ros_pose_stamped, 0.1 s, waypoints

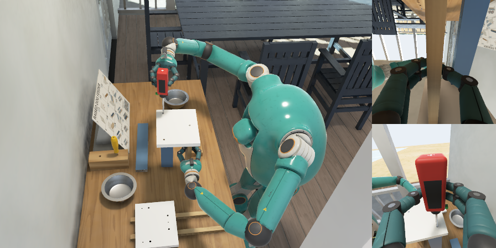R 500 -88 522, 19 96 -19, 98 -20 -2, 35, tips 0 -26 145, 12 26 146, -12 26 146. L 395 11 232, -5 -100 -2, 100 -5 3, 11, tips 0 14 145, 12 -14 146, -12 -13 146. Base. Camera 561 966 1283, -11 -72 -68, -99 12 4
right_pose: {position: {x: 0.4998, y: -0.0882, z: 0.5218}, orientation: {x: -0.601, y: -0.483, z: -0.490, w: 0.408}}
right_gripper: {position: 0.0350}
right_thumb: {thumb_x: 0.0000, thumb_y: -0.0262, thumb_z: 0.1449}
right_index: {index_x: 0.0115, index_y: 0.0258, index_z: 0.1459}
right_middle: {middle_x: -0.0115, middle_y: 0.0261, middle_z: 0.1457}
left_pose: {position: {x: 0.3948, y: 0.0107, z: 0.2321}, orientation: {x: 0.524, y: 0.485, z: -0.500, w: 0.491}}
left_gripper: {position: 0.0111}
left_thumb: {thumb_x: 0.0000, thumb_y: 0.0144, thumb_z: 0.1450}
left_index: {index_x: 0.0115, index_y: -0.0141, index_z: 0.1458}
left_middle: {middle_x: -0.0115, middle_y: -0.0135, middle_z: 0.1463}
base: {forward: 0.0000, left: 0.0000, turn_left: 0.000}

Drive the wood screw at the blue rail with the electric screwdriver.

right_pose: {position: {x: 0.5000, y: -0.0880, z: 0.5133}, orientation: {x: -0.601, y: -0.482, z: -0.490, w: 0.408}}
right_gripper: {position: 0.0208}
right_thumb: {thumb_x: 0.0000, thumb_y: 0.0118, thumb_z: 0.1269}
right_index: {index_x: 0.0115, index_y: -0.0060, index_z: 0.1320}
right_middle: {middle_x: -0.0115, middle_y: -0.0056, middle_z: 0.1319}
left_pose: {position: {x: 0.3951, y: 0.0112, z: 0.2318}, orientation: {x: 0.526, y: 0.484, z: -0.498, w: 0.491}}
left_gripper: {position: 0.0004}
left_thumb: {thumb_x: 0.0000, thumb_y: -0.0205, thumb_z: 0.1231}
left_index: {index_x: 0.0115, index_y: 0.0180, index_z: 0.1268}
left_middle: {middle_x: -0.0115, middle_y: 0.0132, middle_z: 0.1333}
base: {forward: 0.0000, left: 0.0002, turn_left: 0.000}
